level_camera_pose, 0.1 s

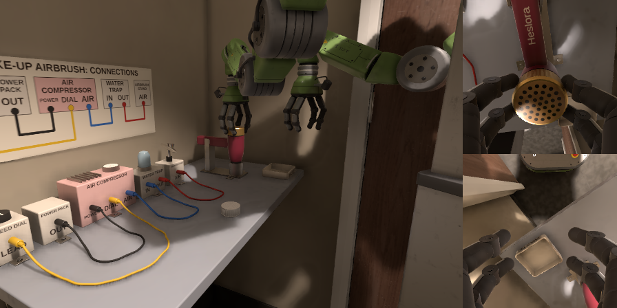R 226 113 840, 0 100 0, -88 0 -47, 62, tips 18 -39 147, 18 39 147, -18 39 147, -18 -39 147. L 15 140 949, 0 100 0, 62 0 78, 45, tips 19 30 147, 18 -30 147, -18 -31 147, -18 31 147. Base. Camera 1107, 0 23 97, 100 0 0
R557528460500600500412500453062t500500500i500500500m500500500r500500500 L504535487500600500562500578045t500500500i500500500m500500500r500500500 B500500500

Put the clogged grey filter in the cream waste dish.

L504535487500600500562500578026t500477491i500533487m500534486r500466486
